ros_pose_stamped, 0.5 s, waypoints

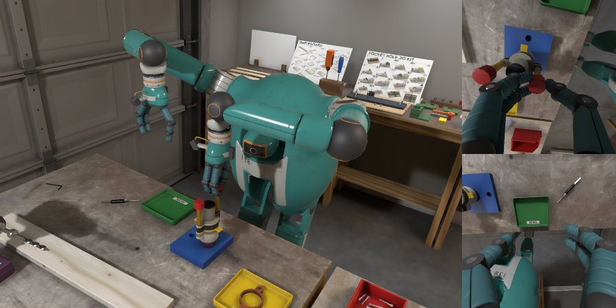R 384 -222 271, 0 0 -100, -1 -100 0, 79, tips 0 -49 145, 12 48 146, -12 48 147. L 412 28 186, 0 0 -100, -99 -11 0, 15, tips 0 16 145, 12 -16 146, -12 -16 146. Base. Camera 1101 511 721, -75 -48 -45, -56 83 4
right_pose: {position: {x: 0.3836, y: -0.2219, z: 0.2711}, orientation: {x: 1.000, y: -0.005, z: -0.001, w: 0.001}}
right_gripper: {position: 0.0793}
right_thumb: {thumb_x: 0.0000, thumb_y: -0.0486, thumb_z: 0.1454}
right_index: {index_x: 0.0115, index_y: 0.0477, index_z: 0.1464}
right_middle: {middle_x: -0.0115, middle_y: 0.0480, middle_z: 0.1468}
left_pose: {position: {x: 0.4124, y: 0.0284, z: 0.1862}, orientation: {x: -0.746, y: 0.666, z: 0.002, w: 0.000}}
left_gripper: {position: 0.0148}
left_thumb: {thumb_x: 0.0000, thumb_y: 0.0157, thumb_z: 0.1448}
left_index: {index_x: 0.0115, index_y: -0.0164, index_z: 0.1456}
left_middle: {middle_x: -0.0115, middle_y: -0.0160, middle_z: 0.1458}
base: {forward: 0.0000, left: 0.0000, turn_left: 0.000}

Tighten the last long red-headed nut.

right_pose: {position: {x: 0.3836, y: -0.2223, z: 0.2712}, orientation: {x: 1.000, y: -0.005, z: -0.001, w: 0.001}}
right_gripper: {position: 0.0799}
right_thumb: {thumb_x: 0.0000, thumb_y: -0.0488, thumb_z: 0.1453}
right_index: {index_x: 0.0115, index_y: 0.0481, index_z: 0.1464}
right_middle: {middle_x: -0.0115, middle_y: 0.0484, middle_z: 0.1468}
left_pose: {position: {x: 0.4140, y: 0.0292, z: 0.1871}, orientation: {x: -0.292, y: 0.956, z: 0.002, w: 0.002}}
left_gripper: {position: 0.0000}
left_thumb: {thumb_x: 0.0000, thumb_y: -0.0016, thumb_z: 0.1370}
left_index: {index_x: 0.0115, index_y: -0.0040, index_z: 0.1410}
left_middle: {middle_x: -0.0115, middle_y: -0.0035, middle_z: 0.1411}
base: {forward: 0.0000, left: -0.0002, turn_left: 0.000}
